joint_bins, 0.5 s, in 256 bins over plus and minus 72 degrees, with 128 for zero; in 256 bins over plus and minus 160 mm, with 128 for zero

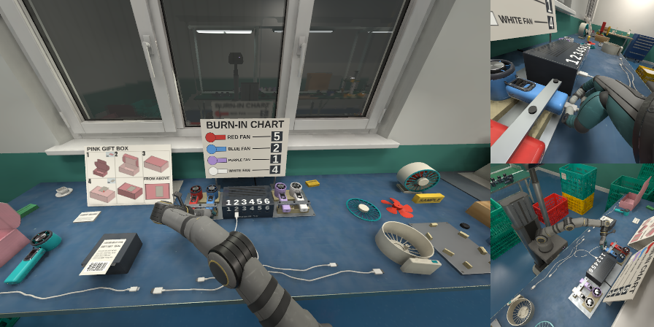R joints -45 59 10 48 126 -95 -17, 523 294 45, 54 -8 -84, -7 -100 4, 2, tips 14 29 90, 15 48 92, 5 38 52. Torso joints 364. Base. Camera 27 156 618, 85 -4 -53, -4 -100 0

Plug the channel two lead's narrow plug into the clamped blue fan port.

129 129 128 127 128 128 127 0 128 128 128 128 128 128 128 128 128 128 128 128 128
